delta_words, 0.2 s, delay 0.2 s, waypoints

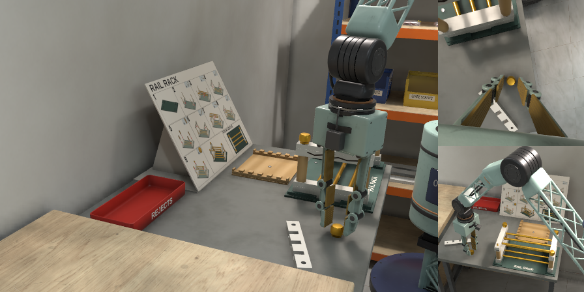R 267 476 937, 0 100 0, 73 0 -69, 42. Base. Camera 1316, 1 32 95, 100 -3 0

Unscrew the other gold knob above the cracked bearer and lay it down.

R left 5 up 54 away 22 cw 21 open 3 B500500500
